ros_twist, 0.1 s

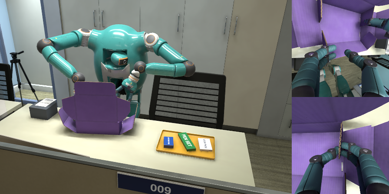R 554 -99 50, 38 10 -92, 14 -99 -6, 0, tips 0 -7 145, 12 8 145, -12 6 145. L 417 99 121, 28 -46 -84, -2 -88 48, 20, tips 0 19 145, 12 -18 147, -12 -18 146. Base. Camera 1747 442 762, -90 -13 -41, -15 99 2

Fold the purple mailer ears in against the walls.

right_twist: {linear: {x: 0.000, y: 0.000, z: 0.000}, angular: {x: 0.00, y: 0.00, z: 0.00}}
right_gripper: {position: 0.000}
right_thumb: {thumb_x: 0.000, thumb_y: 0.000, thumb_z: 0.000}
right_index: {index_x: 0.000, index_y: 0.000, index_z: 0.000}
right_middle: {middle_x: 0.000, middle_y: 0.000, middle_z: 0.000}
left_twist: {linear: {x: 0.076, y: 0.007, z: -0.071}, angular: {x: 0.06, y: 0.07, z: -0.09}}
left_gripper: {position: 0.021}
left_thumb: {thumb_x: 0.000, thumb_y: 0.000, thumb_z: 0.000}
left_index: {index_x: 0.000, index_y: 0.000, index_z: 0.000}
left_middle: {middle_x: 0.000, middle_y: 0.000, middle_z: 0.000}
cmd_vel: {linear: {x: 0.000, y: 0.000}, angular: {z: 0.00}}
